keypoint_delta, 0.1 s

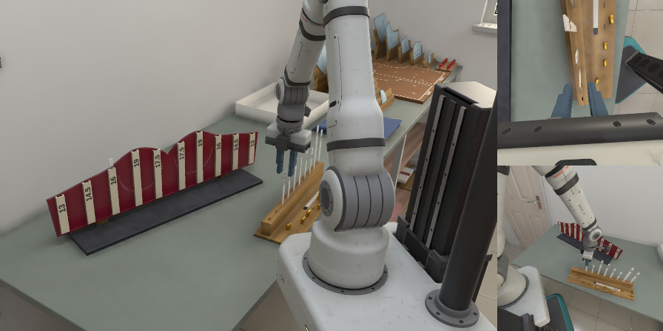R 124 610 1165, 0 100 1, 89 0 -46, 22. Base. Camera 768, 2 46 89, 100 -4 0

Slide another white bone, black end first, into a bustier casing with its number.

R500514499500499500500499500 B500500500
